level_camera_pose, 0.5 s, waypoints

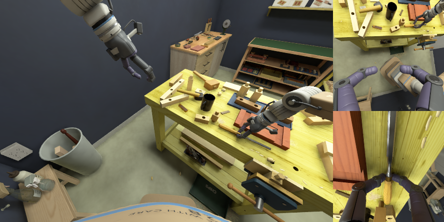R 410 539 344, -21 97 15, -55 1 -84, 10, tips 0 -13 145, 0 14 146. L -74 201 344, 41 91 12, 70 -22 -68, 46, tips 0 32 130, 0 -31 131. Base. Head 4 46. Camera 1454, 0 72 69, 100 0 0
R602635336479597515445501416010t500500500i500500500 L481550336541591512570478432046t500500500i500500500 B500500500 E500500

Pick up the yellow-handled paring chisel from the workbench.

R603626334479597514445500416000t500516493i500474487 L482550336i500499500
